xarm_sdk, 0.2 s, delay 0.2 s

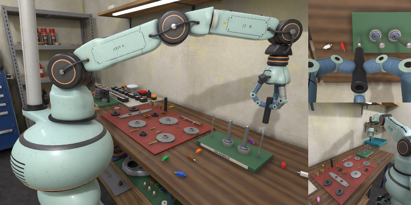R 384 -573 1032, 0 0 -100, 71 71 0, 14, tips 0 -16 131, 13 7 132, -13 7 132. Base. Camera -362 -630 1246, 76 58 -30, 61 -79 1
arm.set_servo_cartesian([383.9, -573.0, 1031.7, 179.8, 0.1, 135.1])
arm.set_gripper_position(85)
arm.move_thumb(0.0, -15.7, 131.4)
arm.move_index(13.2, 7.1, 131.8)
arm.move_middle(-12.7, 7.1, 132.1)
base.move(0.0, 0.0, 0.0)

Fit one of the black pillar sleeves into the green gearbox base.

arm.set_servo_cartesian([386.4, -572.8, 1002.0, 180.3, -0.1, 135.1])
arm.set_gripper_position(0)
arm.move_thumb(0.0, -7.7, 126.4)
arm.move_index(-0.8, 1.1, 121.8)
arm.move_middle(0.3, -0.8, 122.9)
base.move(-0.1, -0.1, 0.0)
